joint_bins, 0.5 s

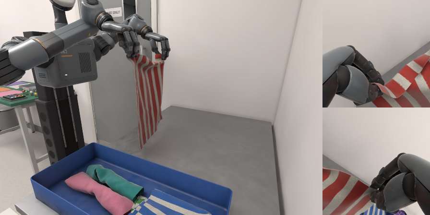R joints 63 54 -37 130 43 -99 72, 556 -85 1233, 28 5 -96, 96 -2 28, 0, tips 17 45 121, 24 56 124, 6 55 124, -13 52 121. L joints 134 86 -121 137 59 -56 88, 559 149 1212, 27 0 -96, -96 1 -27, 0, tips 16 -42 123, 24 -53 124, 6 -53 124, -13 -48 121. Torso joints 690. Base. Camera 977 -640 1260, -45 83 -32, 88 47 0

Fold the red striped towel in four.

128 128 127 126 128 129 128 0 128 128 128 128 128 128 128 128 128 128 128 128 127 127 128 127 128 129 128 0 128 128 128 128 128 128 128 128 128 128 128 128 128 57 128 128
